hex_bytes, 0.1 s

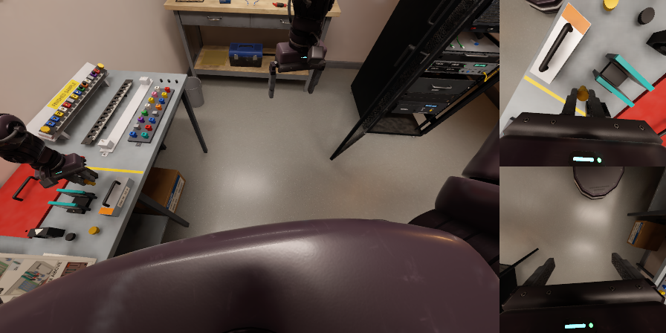R 123 331 440, 0 100 0, -99 0 -17, 110. L -605 583 265, 0 100 0, -88 0 -47, 21. Base. Camera 670, 0 87 49, 100 0 0

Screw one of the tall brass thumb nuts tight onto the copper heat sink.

8008008008008008000007FC8077258027F47E3E98800800800
